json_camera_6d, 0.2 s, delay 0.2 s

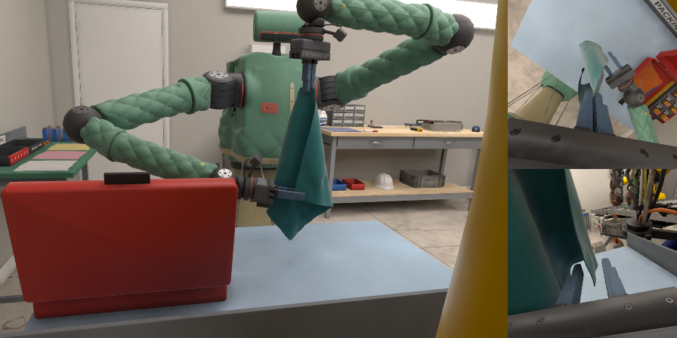R 125 71 1039, 99 13 2, 0 15 -99, 30. L 147 -222 1032, -4 97 23, -78 12 -62, 2. Base. Camera 504, 4 -97 -22
{"right": {"position": [0.125, 0.071, 1.039], "rotation": [0.136, -0.980, -0.148, 0.002, 0.149, -0.989], "gripper": 0.030}, "left": {"position": [0.147, -0.222, 1.032], "rotation": [0.625, 0.199, -0.755, -0.780, 0.116, -0.616], "gripper": 0.002}, "base": [0.000, 0.000, 0.000]}

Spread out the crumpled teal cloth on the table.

{"right": {"position": [0.124, 0.071, 1.039], "rotation": [0.136, -0.980, -0.148, 0.001, 0.149, -0.989], "gripper": 0.000}, "left": {"position": [0.147, -0.222, 1.032], "rotation": [0.627, 0.199, -0.754, -0.779, 0.116, -0.617], "gripper": 0.000}, "base": [0.000, 0.000, 0.000]}
